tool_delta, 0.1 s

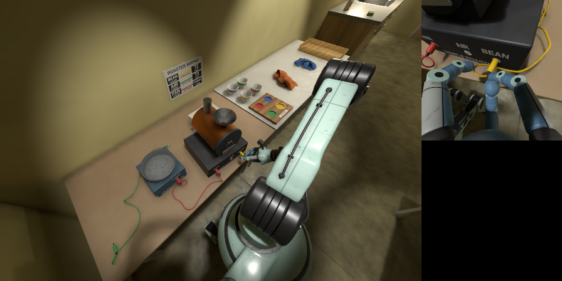R 198 725 404, -73 61 32, 67 54 51, 28, tips 0 -44 145, 1 1 141, 18 -10 95. Base. Camera 772, 0 82 58, 100 0 0

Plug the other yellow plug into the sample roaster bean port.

R511502479499501501505t500500500i505494499m500500500 B500500500
